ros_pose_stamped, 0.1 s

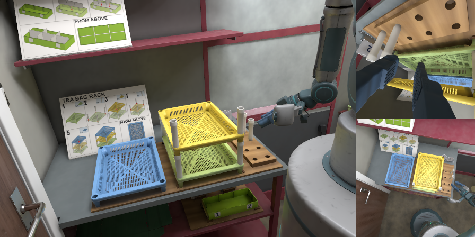R 495 -224 159, 68 37 -64, -47 88 0, 30. Base. Camera -104 452 612, 81 -41 -42, -49 -87 -10
pose: {position: {x: 0.4950, y: -0.2239, z: 0.1585}, orientation: {x: -0.221, y: 0.878, z: 0.105, w: 0.411}}
gripper: {position: 0.0301}
base: {forward: 0.0000, left: 0.0000, turn_left: 0.000}

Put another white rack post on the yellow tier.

pose: {position: {x: 0.5202, y: -0.2522, z: 0.1370}, orientation: {x: -0.190, y: 0.886, z: 0.091, w: 0.414}}
base: {forward: 0.0000, left: 0.0002, turn_left: 0.000}
